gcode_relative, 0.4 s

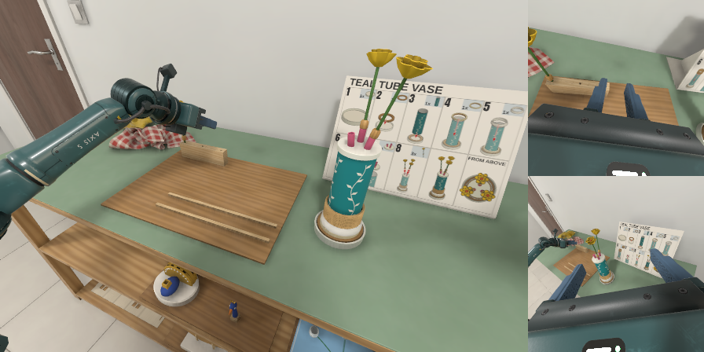R 341 -310 456, 83 48 -29, 51 -86 5, 110. L 667 322 171, 81 -24 -53, -27 -96 3, 31. Base. Head 14 34. Camera 115 22 417, 80 20 -56, 25 -97 0

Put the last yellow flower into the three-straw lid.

T2 G91 G1 X27.0 Y84.2 Z-27.9 A0.9 B-1.7 C10.6 S30.6
